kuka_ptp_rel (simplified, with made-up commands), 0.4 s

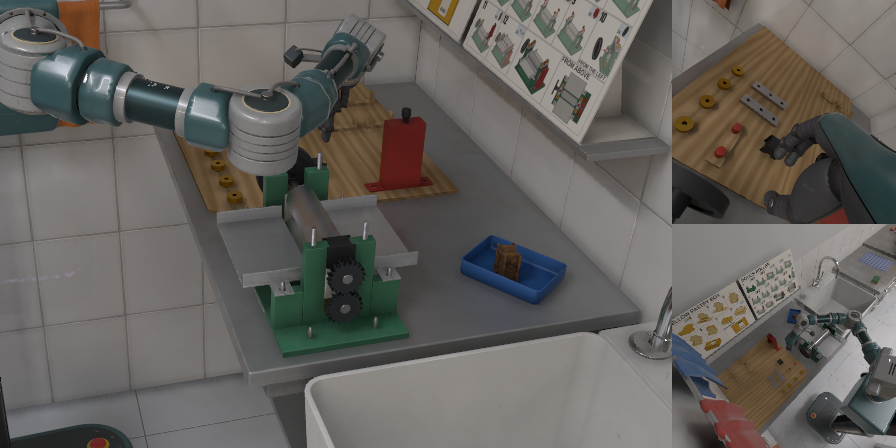R joints 83 40 -81 89 109 -68 -43, 547 -42 1020, -2 -1 -100, 4 100 -1, 35, tips 15 22 124, 24 72 125, 6 72 126, -10 41 66, -21 39 60. Torso joints 721. Base. Camera -19 -1477 1739, 33 79 -51, 93 -36 6

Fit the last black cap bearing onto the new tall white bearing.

PTP_REL {A1 -3.44, A2 -13.00, A3 -3.83, A4 -10.35, A5 -3.91, A6 6.96, A7 0.10}
GRIP(34.7)
SET_torso({t1 -0.9})
